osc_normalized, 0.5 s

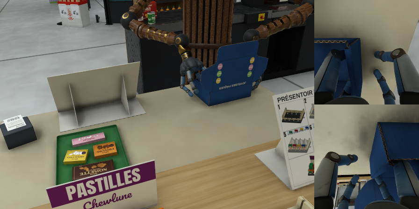R 721 27 68, 49 41 -77, 3 88 48, 81, tips 0 -49 178, 43 6 175, 0 51 179, -49 0 179. L 538 261 20, 3 -4 -100, -98 20 -3, 71, tips 0 45 179, 46 -2 179, 1 -46 179, -45 1 178. Base. Camera 2055 139 735, -85 -22 -49, -23 97 -5

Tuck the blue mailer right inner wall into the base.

[-0.006, 0.003, -0.018, -0.001, -0.007, -0.014, 0.19, 0.000, 0.000, 0.000, 0.044, -0.030, 0.027, -0.006, -0.004, 0.002, 0.000, 0.000, 0.000, 0.000, 0.000, 0.000, 0.000, 0.000, 0.000, 0.43, 0.000, 0.000, 0.000, -0.007, 0.008, -0.006, -0.001, 0.008, -0.001, 0.003, -0.002, 0.008, 0.000, 0.000, 0.000]
